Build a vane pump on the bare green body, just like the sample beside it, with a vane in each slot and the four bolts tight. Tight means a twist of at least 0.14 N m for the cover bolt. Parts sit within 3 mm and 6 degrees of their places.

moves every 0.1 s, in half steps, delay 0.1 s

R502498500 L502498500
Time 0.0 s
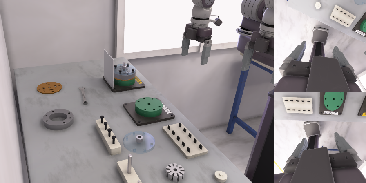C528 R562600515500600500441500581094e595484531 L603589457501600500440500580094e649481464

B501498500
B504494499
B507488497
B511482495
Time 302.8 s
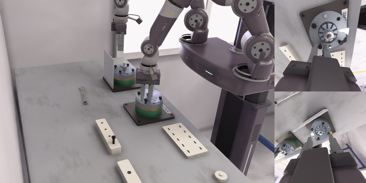C528 R486619587500600500492500600056e530509580 L519646508501600501599499510020e554529500

L504498499500390498500
L502498500500392498500
L502498500500390500500
L504498499500390500500
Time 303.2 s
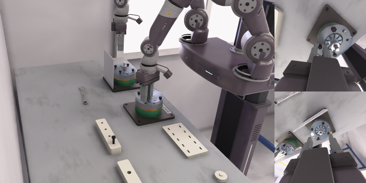C528 R486619587500600500492500600056e530509580 L519646508501600500559499580020e554529500

L504500499500392500500
L502500500500390500500
L502498500500390500500
L502498498500392500500
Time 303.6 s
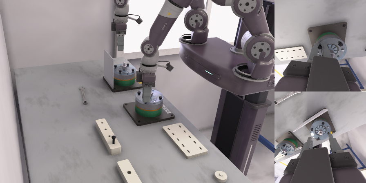C528 R486619587500600500492500600056e530509580 L519646508501600500481500598020e554529500

L504498497500390500500
L504498499500390500500
L502498500500392500500
L502498500500390500500
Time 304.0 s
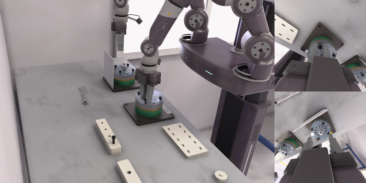C528 R486619587500600500492500600056e530509580 L519646508501600500415501553020e554529500

L502498500500392500500
L504500499500390502500
L504500499500402502500
L502498500500422500500
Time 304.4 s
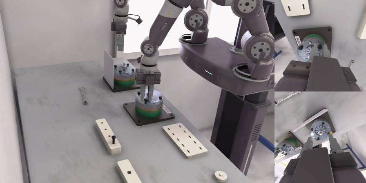C528 R486619587500600500492500600056e530509580 L519646508501600500403501475020e554529500

L502498500500452500500
L502498498500480500500
hold
hold
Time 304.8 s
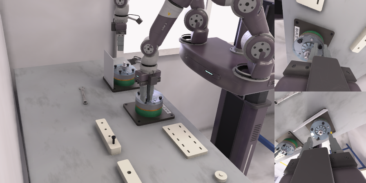C528 R486619587500600500492500600056e530509580 L519646508501600500415501447020e554529500

hold
L504498499500500500480
hold
hold
hold
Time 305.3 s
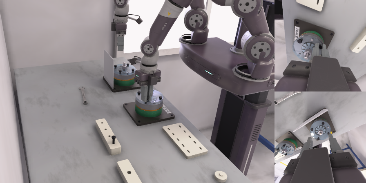C528 R486619588500600500492500600056e530509580 L519646508501600500415501447012e554529500

L502498500500512500500
L502498500500534500500
L502498500500564500500
L502500500500590502500
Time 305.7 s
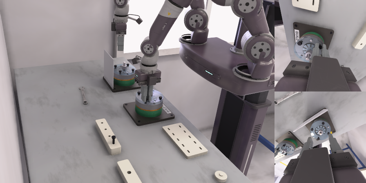C528 R486619587500600500492500600056e530509580 L519646508501600500407501463012e554529500

L502500500500606502500
L502500500500610500500
L502500500500610500500
L502500500500612500500
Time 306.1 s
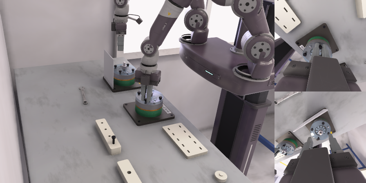C528 R486619587500600500492500600056e530509580 L519646508501600500409501540012e554529500

L504500499500610500500
L504500499500612500500
L504500499500612500500
L504500499500610500500
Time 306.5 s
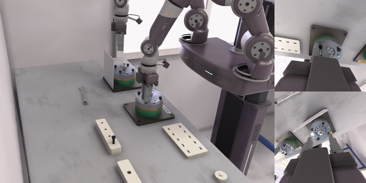C528 R486619587500600500492500600056e530509580 L519646508501600500469500595012e554529500

L504500499500610500500
L504500499500612500500
L504500499500612500500
L504500499500612500500
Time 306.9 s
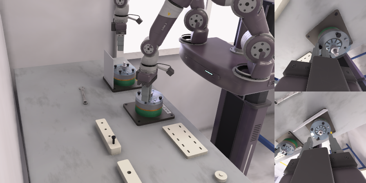C528 R486619587500600500492500600056e530509580 L519646508501600500549499587012e554529500

L504500497500612500500
L504500497500610500500
L504500497500610500500
L504500497500612500500
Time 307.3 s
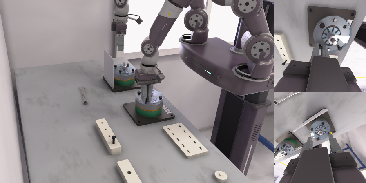C528 R486619588500600500492500600056e530509580 L519646508501600500598499521012e554529500

L502500498500610500500
L502500498500610500500
L502500498500612500500
L502500498500610502500
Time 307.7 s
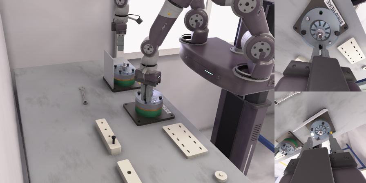C528 R486619588500600500492500600056e530509580 L519646508501600500581499441012e554529500

L502500498500602502500
L502500498500590500500
L502500498500570500500
L502500498500550500500
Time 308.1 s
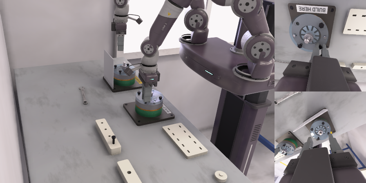C528 R486619588500600500492500600056e530509580 L519646508501600500522500403012e554529500

L502500498500530500510
L502500500500514500508
hold
hold
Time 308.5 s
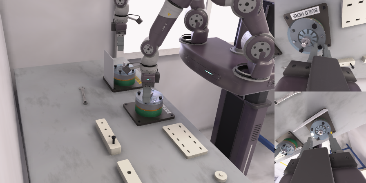C528 R486619587500600500492500600056e530509580 L519646508501600500503500400020e554529500

L502496500500490502500
L502496500500476502500
L502498500500454500500
L502498498502428500500
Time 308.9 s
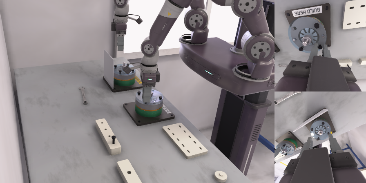C528 R486619588500600500492500600056e530509580 L519646508501600500515500401020e554529500

L502498498500408500500
L504500499500398500500
L504500499500392500500
L502498500500392500500
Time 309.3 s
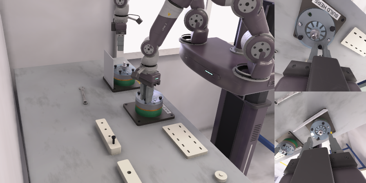C528 R486619587500600500492500600056e530509580 L519646508501600501576500435020e554529500

L502498500500392500500
L502498500500390500500
L502498498500390500500
L502498500500390498500
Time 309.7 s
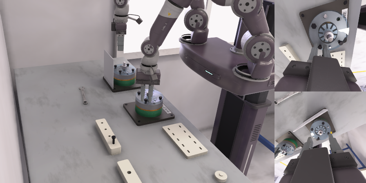C528 R486619587500600500492500600056e530509580 L519646508500600500599499510020e554529500

L504498499500390498500
L504500499500392500500
L504500499500390500500
L502498500500390500500
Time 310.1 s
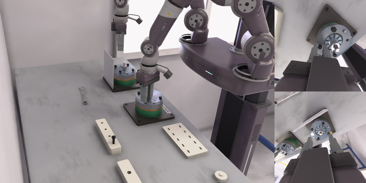C528 R486619587500600500492500600056e530509580 L519646508501600500560499580020e554529500

L502498498500390500500
L502498498500390500500
L504498499500392500500
L504498499500390500500
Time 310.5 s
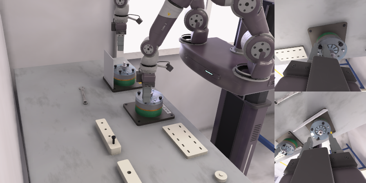C528 R486619587500600500492500600056e530509580 L519646508501600500482500598020e554529500

L502498500500390500500
L502500500500390500500
L502500500500390500500
L504498499500390500500
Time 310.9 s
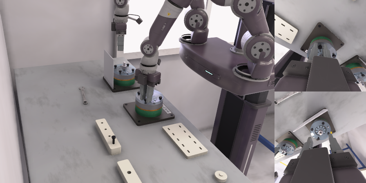C528 R486619587500600500492500600056e530509580 L519646508501600500416501554020e554529500

L504498499500390500500
L502498500500390502500
L502498498500404502500
L502498498500424500500
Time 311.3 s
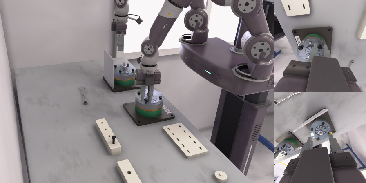C528 R486619587500600500492500600056e530509580 L519646508501600500403501475020e554529500

L502498500500452500500
L502498500500480500500
hold
hold
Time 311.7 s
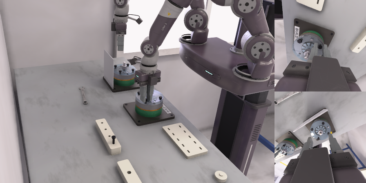C528 R486619587500600500492500600056e530509580 L519646508501600501415501447020e554529500

L504500499500500500480
hold
hold
hold
L504500499500504500500
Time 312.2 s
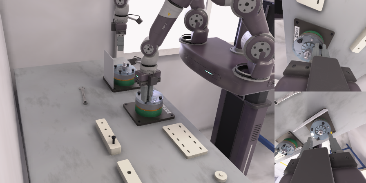C528 R486619587500600500492500600056e530509580 L519646508501600501415501447012e554529500

L504500499500524500500
L504500499500548500500
L504500499500572500500
L504500499500590502500
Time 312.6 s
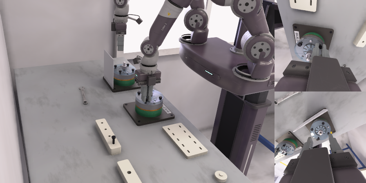C528 R486619587500600500492500600056e530509580 L519646508501600500404501470012e554529500

L504500499500598502500
L504500499500598500500
L504500499500598500500
L504500499500600500500
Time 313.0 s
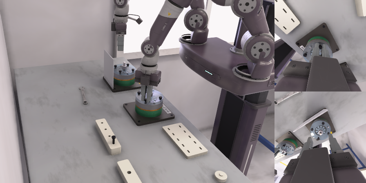C528 R486619587500600500492500600056e530509580 L519646508500600500414500550012e554529500

L502500500500600500500
L502500500500600500500
L502500500500600500500
L502500500500600500500
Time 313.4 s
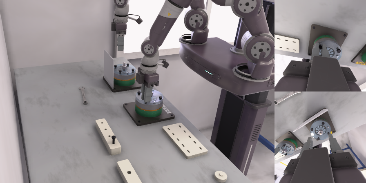C528 R486619587500600500492500600056e530509580 L519646508501600501462500593012e554529500

L502500500500602500500
L502500500500600500500
L502500500500600500500
L502500500500600500500
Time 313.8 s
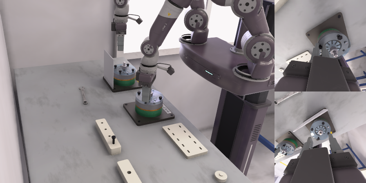C528 R486619587500600500492500600056e530509580 L519646508501600501545499590012e554529500

L502500500500602502500
L502500500500600502500
L502500500500600500500
L502500500500602500500
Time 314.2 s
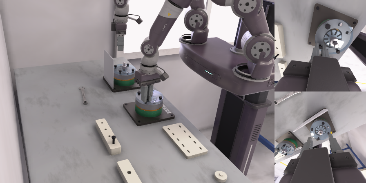C528 R486619587500600500492500600056e530509580 L519646508501600501590499543012e554529500

L502500500500600502500
L504500499500598502500
L504500499500588500500
L504500499500576500500
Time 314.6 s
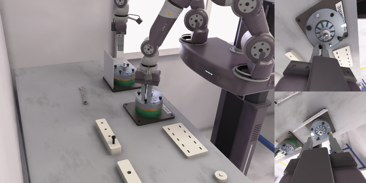C528 R486619587500600500492500600056e530509580 L519646508501600500596499471012e554529500

L504500499500560500500
L504500499500544500500
L504500499500538500500
L504500499500536500500
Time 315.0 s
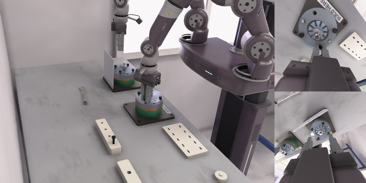C528 R486619587500600500492500600056e530509580 L519646508501600500575499434012e554529500

L504500499500536500500
L504500499500536500500
L504500499500536500500
L504500499500536500500
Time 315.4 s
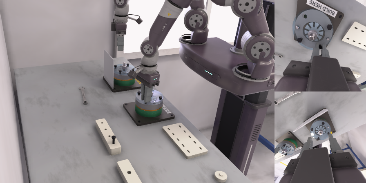C528 R486619587500600500492500600056e530509580 L519646508501600500554500416012e554529500

L504500499500536500500
L504500499500534500500
L504500499500526500500
L502498500500488500500
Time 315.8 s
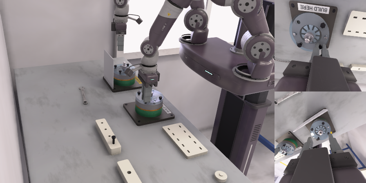C528 R486619587500600500492500600056e531509580 L519646508501600500530500405012e554529500

hold
hold
hold
hold
L502498500500508500500
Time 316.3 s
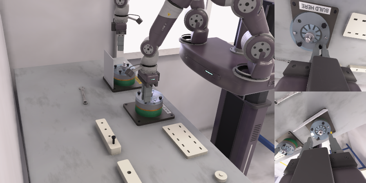C528 R486619587500600500492500600056e531509580 L519646508501600500538500407012e554529500

L502498500500518500500
L502498500500524500500
L502498500500524502500
L502498500500516502500
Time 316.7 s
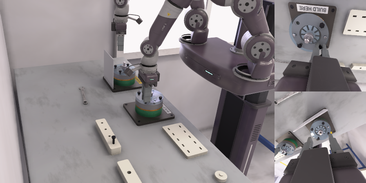C528 R486619587500600500492500600056e530509580 L519646508501600500529499404012e554529500

hold
hold
L502498500500502500510
L502498500500502500508
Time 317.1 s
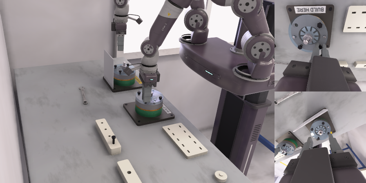C528 R486619587500600500492500600056e530509580 L519646508501600500522500403012e554529500

hold
hold
L504496497
L503478495
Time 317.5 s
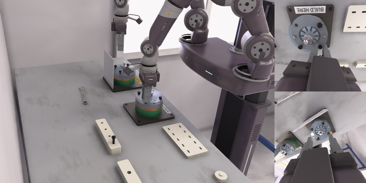C528 R486619588500600500492500600056e530509580 L519646508501600500522500402020e554529500

L499462492500496500504
L492460477500476500500
L484468462500450500500
L475482449502424500500
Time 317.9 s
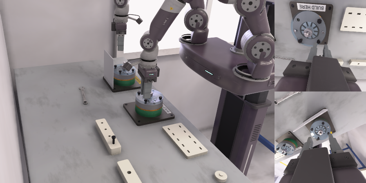C528 R486619588500600500492500600056e530509580 L517639505501600500534500406024e556525498

L470496440502404500500
L469504434500398500500
L469508432498398498500
L466508429498396500500
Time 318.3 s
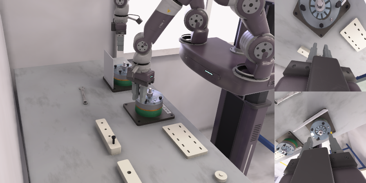C528 R486619587500600500492500600056e530509580 L510639492501600501587500450024e554526490

L466510429500396500500
L464510429498396500500
L466510429498396500500
L466510429498396500500
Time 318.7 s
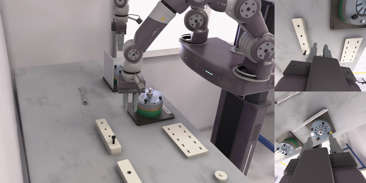C528 R486619587500600500492500600056e531509580 L502641477501600501597498526024e549532482

L466510431498398500500
L467510433498396500500
L472512438498400500500
L475518445498414500500
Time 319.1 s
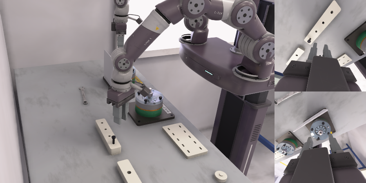C528 R486619587500600500492500600056e531509580 L494643462501600501550498587024e545539474

L478524455498434500500
L487530472498462502500
L496532487
L499522496
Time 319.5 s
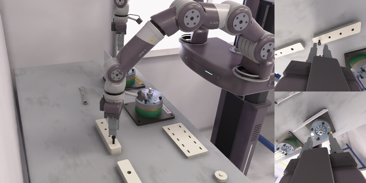C528 R486619587500600500492500600056e531509580 L490649454501600501511499599024e541547468

hold
hold
hold
L504508499
L506516499498498500500
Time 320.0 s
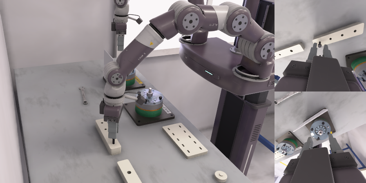C528 R486619587500600500492500600056e531509580 L489651454501600500511499599024e541549468

L504512499
hold
hold
L504498499500500500476
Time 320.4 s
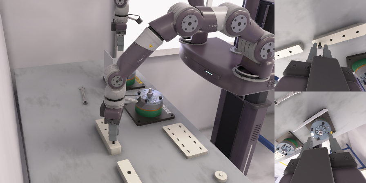C528 R486619587500600500492500600056e531509580 L490654454501600500510500599024e540551468

hold
hold
hold
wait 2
L502478500
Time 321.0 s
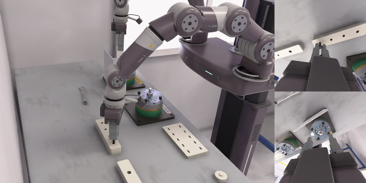C528 R486619587500600500492500600056e531509580 L490654454501600500510500599012e540551468

L502458498
L502446500
L505444503
L514448522500498500500
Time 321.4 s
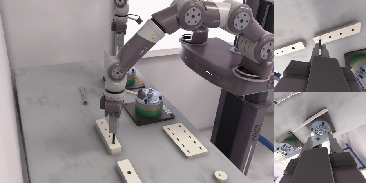C528 R486619587500600500492500600056e531509580 L490645454500600500510500599012e542546468

L524454545502488500500
L533460564502450500500
L539466577502412500500
L546466592502394500500
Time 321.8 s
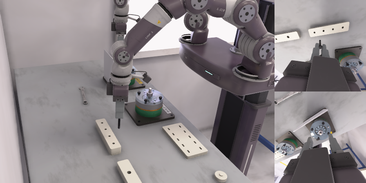C528 R486619587500600500492500600056e531509580 L495636464500600500485500599012e546535474

L551466603502394500500
L554466607502398500500
L554464609502396500500
L555466611504398499500
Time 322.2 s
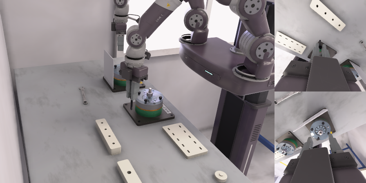C528 R486619588500600500492500600056e530509580 L506629486500600499419500559012e554524485

L552466609504400499500
L554468609504398497500
L554470607504394499500
L549480599502392500500
